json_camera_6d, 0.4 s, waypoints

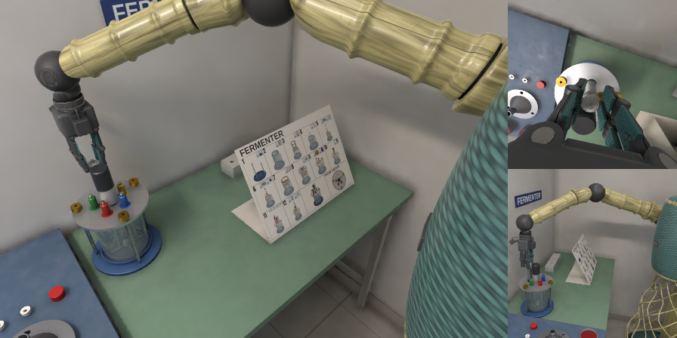R -417 -25 867, 2 80 60, 75 -40 52, 30. Base. Camera 784, -2 -80 -59
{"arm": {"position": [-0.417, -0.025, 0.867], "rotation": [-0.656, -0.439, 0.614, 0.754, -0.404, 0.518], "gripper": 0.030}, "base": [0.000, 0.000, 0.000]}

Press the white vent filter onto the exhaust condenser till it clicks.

{"arm": {"position": [-0.417, -0.010, 0.878], "rotation": [-0.656, -0.438, 0.614, 0.754, -0.404, 0.518], "gripper": 0.000}, "base": [0.000, 0.000, 0.000]}
